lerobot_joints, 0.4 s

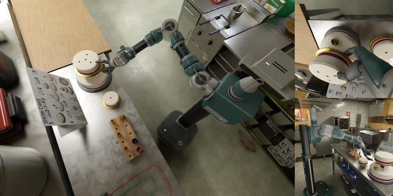R joints 61 116 -83 97 58 -41 -117, 299 -763 1030, 52 -84 -16, -10 12 -99, 69, tips 15 16 125, 23 101 125, 6 98 125, -10 43 56, -22 41 51. Torso joints 709. Base. Camera 567 -173 1822, -35 -21 -91, -65 75 8
{"j1.pos": 61.5, "j2.pos": 116.2, "j3.pos": -83.5, "j4.pos": 97.5, "j5.pos": 57.8, "j6.pos": -40.9, "j7.pos": -116.7, "grip.pos": 71, "thumb_x.pos": 14.8, "thumb_y.pos": 16.1, "thumb_z.pos": 124.6, "index_x.pos": 23.5, "index_y.pos": 101.0, "index_z.pos": 125.5, "middle_x.pos": 6.2, "middle_y.pos": 98.4, "middle_z.pos": 125.0, "ring_x.pos": -10.3, "ring_y.pos": 42.7, "ring_z.pos": 55.9, "little_x.pos": -21.8, "little_y.pos": 41.4, "little_z.pos": 50.8, "t1.pos": 709.4, "forward.pos": 0.0, "left.pos": 0.0, "turn_left.pos": 0.0}

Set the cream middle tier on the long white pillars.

{"j1.pos": 61.6, "j2.pos": 116.3, "j3.pos": -83.6, "j4.pos": 97.6, "j5.pos": 57.3, "j6.pos": -40.8, "j7.pos": -116.3, "grip.pos": 83, "thumb_x.pos": 14.8, "thumb_y.pos": 4.1, "thumb_z.pos": 123.6, "index_x.pos": 23.5, "index_y.pos": 104.2, "index_z.pos": 124.9, "middle_x.pos": 6.3, "middle_y.pos": 105.9, "middle_z.pos": 125.1, "ring_x.pos": -10.3, "ring_y.pos": 40.7, "ring_z.pos": 57.9, "little_x.pos": -21.3, "little_y.pos": 39.9, "little_z.pos": 52.8, "t1.pos": 709.4, "forward.pos": 0.0, "left.pos": 0.0, "turn_left.pos": 0.0}
